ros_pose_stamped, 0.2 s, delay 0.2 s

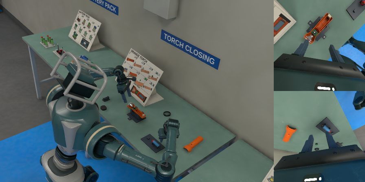R 463 -246 127, 21 33 -92, -85 53 0, 42. L 510 189 149, 15 -30 -94, -86 -52 2, 70. Base. Camera -487 -1066 1339, 53 62 -58, 78 -62 5
right_pose: {position: {x: 0.4633, y: -0.2464, z: 0.1272}, orientation: {x: -0.478, y: 0.856, z: 0.095, w: 0.175}}
right_gripper: {position: 0.0416}
left_pose: {position: {x: 0.5099, y: 0.1888, z: 0.1494}, orientation: {x: 0.859, y: -0.483, z: 0.142, w: 0.092}}
left_gripper: {position: 0.0700}
base: {forward: 0.0000, left: 0.0000, turn_left: 0.000}

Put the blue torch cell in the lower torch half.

right_pose: {position: {x: 0.4699, y: -0.2033, z: 0.1063}, orientation: {x: -0.597, y: 0.776, z: 0.127, w: 0.160}}
left_pose: {position: {x: 0.4791, y: 0.2621, z: 0.1639}, orientation: {x: 0.917, y: -0.347, z: 0.184, w: 0.068}}
base: {forward: -0.0001, left: 0.0002, turn_left: 0.000}
